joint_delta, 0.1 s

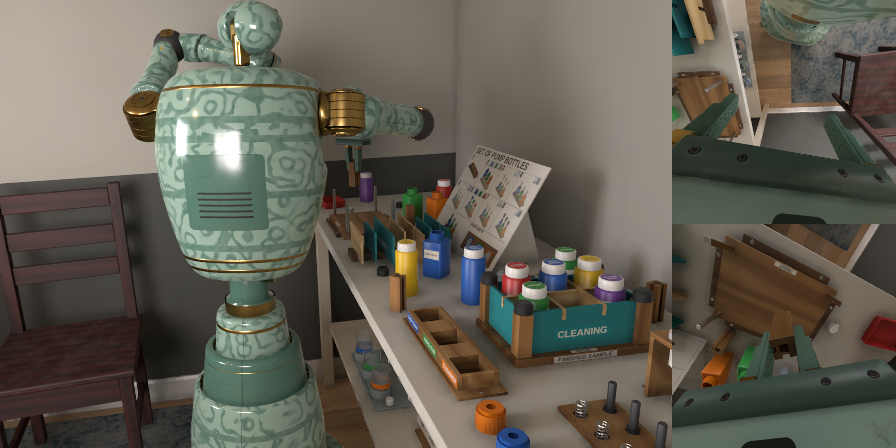R joints 83 42 -70 94 126 -129 134, 525 -251 994, -2 -1 -100, 62 79 -2, 25. L joints 131 10 -93 121 147 -90 133, 283 -32 1118, 0 0 -100, 0 100 0, 110. Torso joints 327. Base. Camera -1332 -372 1325, 96 10 -27, 9 -100 -4

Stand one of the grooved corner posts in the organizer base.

R523403478374454537669475 L498500500501498501500500 B500500500
